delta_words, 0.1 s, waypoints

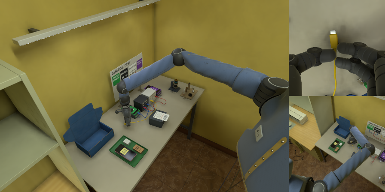R -174 1015 953, 0 100 0, -19 0 98, 0, tips 0 -13 159, 15 10 160, -15 7 160. Base. Camera 1047, -3 62 79, 100 4 0

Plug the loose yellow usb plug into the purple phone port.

R right 14 up 17 away 2 open 1t500502499i500497499m500499499 B500500499
